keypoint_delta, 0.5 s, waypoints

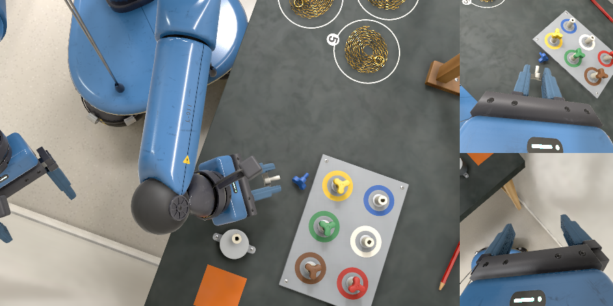R -279 674 -3, 15 85 -50, -78 -21 -59, 94. L 67 752 45, 68 71 19, 27 0 -96, 26. Camera 1608, 1 99 12, 100 -1 0

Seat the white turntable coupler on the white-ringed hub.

R500500500 L526481496482516498476524486
